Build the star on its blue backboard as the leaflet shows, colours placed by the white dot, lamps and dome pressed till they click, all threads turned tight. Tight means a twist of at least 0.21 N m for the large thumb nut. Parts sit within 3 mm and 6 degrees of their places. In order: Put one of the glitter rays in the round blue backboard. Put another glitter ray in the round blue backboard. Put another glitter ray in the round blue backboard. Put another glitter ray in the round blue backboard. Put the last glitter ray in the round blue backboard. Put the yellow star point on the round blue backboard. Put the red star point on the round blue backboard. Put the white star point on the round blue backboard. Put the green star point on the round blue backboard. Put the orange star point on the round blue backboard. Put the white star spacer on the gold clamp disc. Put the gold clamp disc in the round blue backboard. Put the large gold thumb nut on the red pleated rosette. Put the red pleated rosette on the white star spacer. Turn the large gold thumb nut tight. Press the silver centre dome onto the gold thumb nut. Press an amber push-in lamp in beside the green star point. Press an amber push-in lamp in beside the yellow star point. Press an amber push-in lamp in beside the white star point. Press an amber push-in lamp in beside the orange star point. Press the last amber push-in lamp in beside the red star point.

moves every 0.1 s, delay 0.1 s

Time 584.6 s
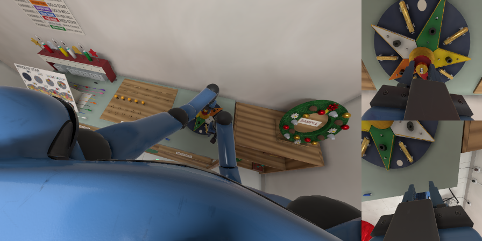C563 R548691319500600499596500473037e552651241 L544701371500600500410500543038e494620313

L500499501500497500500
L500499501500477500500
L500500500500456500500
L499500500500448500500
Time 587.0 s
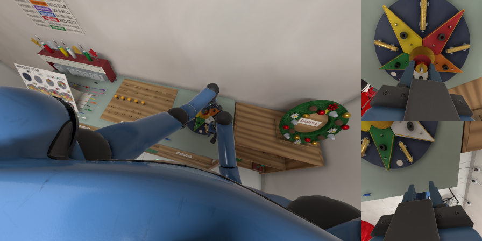C563 R548691319500600499596500473037e552651241 L544701371500600499585500552038e494620313

L500500500500500500462
hold
hold
hold
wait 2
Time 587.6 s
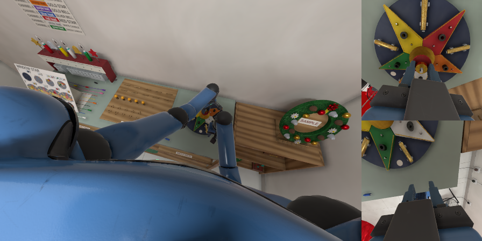C563 R548691319500600499596500473037e552651241 L544701371500600499585500552029e494620313

L500500499501503500500
L500500499500520500500
L500500499500538500500
L500500499500546500500
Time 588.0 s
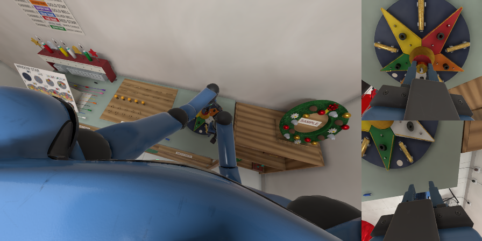C563 R548691318500600499596500473037e552651241 L544701371500600500591500541028e493620312

L500500499500547500500
L500500499500547500500
L500500499500547500500
L500500499500547500500
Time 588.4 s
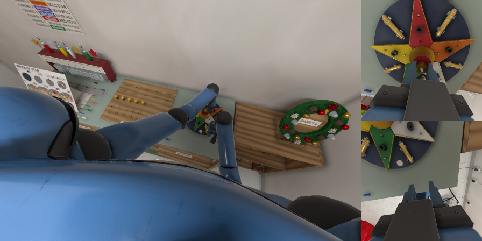C563 R548691318500600499596500473037e552651241 L544701371500600500596500471028e493620312

L500500499500547500500
L500500499500547500500
L500500499500547500500
L500500500500547500500
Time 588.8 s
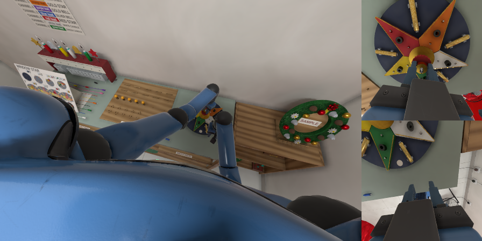C563 R548691318500600499596500473037e552651241 L544701371500600500553500415028e493620312

L500500500500546500500
L500500500500543501500
L500500500500540501500
L500500500500536500500
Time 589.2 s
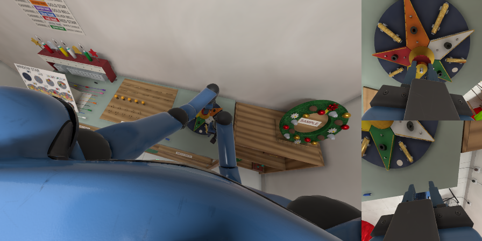C563 R548691319500600499596500473037e552651241 L544701371500600500487500401028e494620313

L500500500499532500500
L500500500499528500500
L499500500500523500500
L499500500500515500500
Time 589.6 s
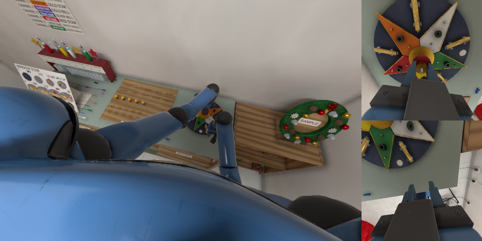C563 R548691319500600499596500473037e552651241 L544701371500600500443500418028e494620313

hold
hold
L500500500500502500513
hold
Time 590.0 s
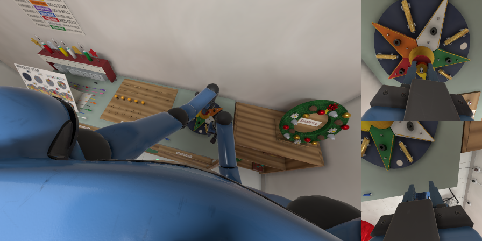C563 R548691319500600499596500473037e552651241 L544701371500600500434500425028e494620313

hold
hold
hold
hold
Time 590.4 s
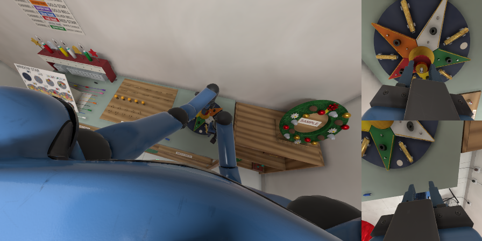C563 R548691318500600499596500473037e552651241 L544701371500600500433500426042e494620313

L500498499
L500493499500499500500
L500488500
L500483500500499500500
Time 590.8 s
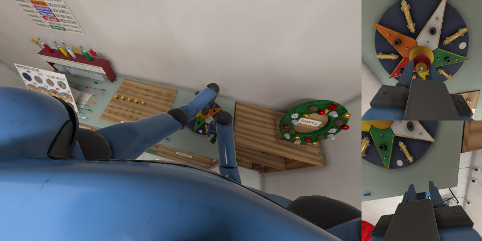C563 R548691319500600499596500473037e552651241 L544698371500600500434500425042e493621312

L499482500500498500500
L496487500500498500500
L491492501500497501500
L478494502500493500500
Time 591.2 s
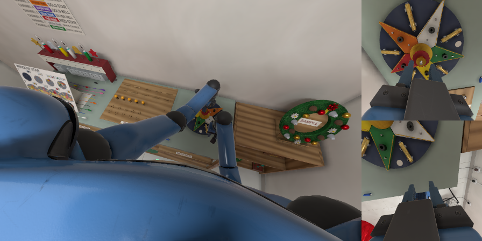C563 R548691319500600499596500473037e552651241 L542693371499600500436500423042e491624310

R499500500 L465496503500489500500
R494500502 L454498503500486500500
R487499504 L448499504500485500500
R476499508 L446500504500484500500
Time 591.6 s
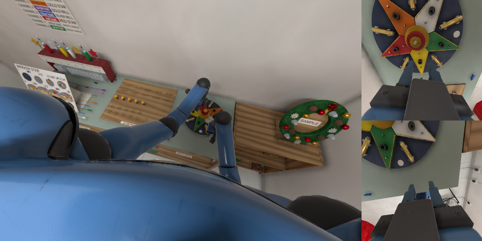C563 R546691319500600499596500473037e552651242 L523691373500600500452500412042e479633306

R465500512 L447500504500483501500
R458500514 L447500504499484501500
R454500516501500500500 L446500505499484500500
R452500516 L447500505500484500500
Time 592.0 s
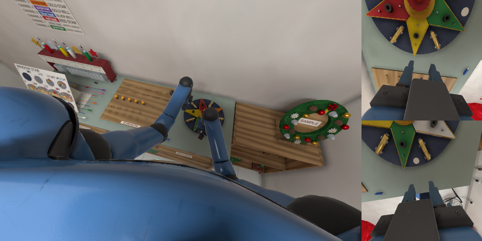C563 R528691326500600500596500473037e548649250 L499691375500600500476500403042e467639302

R452500516 L447500504500484501500
R452499516 L447500504500484501500
R452499516 L447500504500483501500
R452500517 L447500504500483501500
